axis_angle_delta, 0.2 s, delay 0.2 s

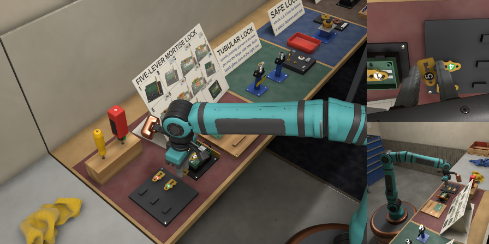R 612 223 83, 0 0 -100, -15 99 0, 24. Base. Camera 143 779 1014, 45 -55 -70, -79 -62 -3

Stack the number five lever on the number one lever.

position: 1.0 -5.3 -0.1; rotation: 0.00 -0.01 1.00 41.0; gripper: 1.8
base: 0.0 0.0 0.0
